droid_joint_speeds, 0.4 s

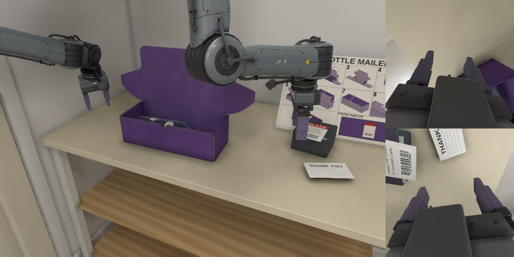R joints -10 4 37 93 -60 -85 99, 289 -441 144, -5 -6 -100, -97 -25 7, 88. L joints -36 17 -19 113 30 -65 49, 225 274 132, 18 18 -97, 79 -61 4, 60. Torso joints 762. Base. Camera -533 -510 567, 78 40 -47, 44 -90 -3

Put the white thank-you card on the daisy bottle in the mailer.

[0.26, 0.49, 0.25, -0.75, -0.15, 0.42, -0.47, 0.06, 0.00, 0.00, 0.00, 0.01, 0.00, 0.00, 0.00, 0.36, -0.001, 0.000, 0.000, 0.000]
